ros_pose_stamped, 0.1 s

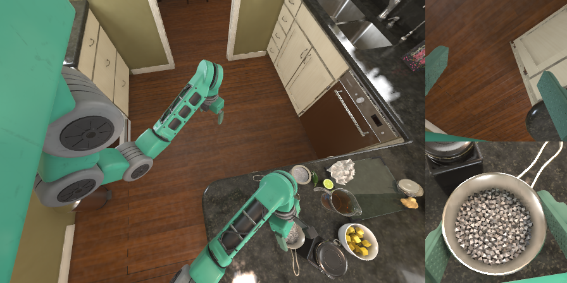R 454 -116 1119, 24 -67 -70, -80 -55 25, 87. L 274 424 1103, 2 0 -100, 63 -78 1, 104. Base. Head 79 69. Camera 211 55 1710, 7 36 -93, 98 -19 0
right_pose: {position: {x: 0.4536, y: -0.1159, z: 1.1192}, orientation: {x: 0.836, y: -0.388, z: 0.273, w: 0.275}}
right_gripper: {position: 0.0875}
left_pose: {position: {x: 0.2745, y: 0.4240, z: 1.1029}, orientation: {x: 0.942, y: 0.335, z: 0.008, w: 0.004}}
left_gripper: {position: 0.1040}
base: {forward: 0.0000, left: 0.0000, turn_left: 0.000}
head: {pan: 1.378, tilt: 1.200}

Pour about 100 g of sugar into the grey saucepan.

right_pose: {position: {x: 0.4550, y: -0.1151, z: 1.1382}, orientation: {x: 0.835, y: -0.389, z: 0.273, w: 0.277}}
right_gripper: {position: 0.0600}
left_pose: {position: {x: 0.2746, y: 0.4240, z: 1.1029}, orientation: {x: 0.942, y: 0.335, z: 0.008, w: 0.004}}
